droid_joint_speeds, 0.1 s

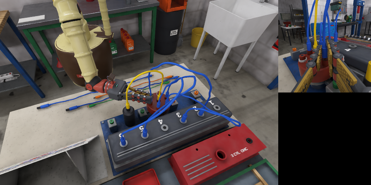R joints -25 9 83 63 130 74 18, 542 463 151, 30 95 1, 95 -30 1, 13. Torso joints 256. Base. Camera 949 444 659, -65 -3 -76, -3 100 -2

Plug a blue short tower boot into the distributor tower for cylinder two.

[0.00, 0.13, 0.00, -0.08, 0.01, 0.03, -0.04, 1.00, 0.000, 0.000, 0.000, 0.00]
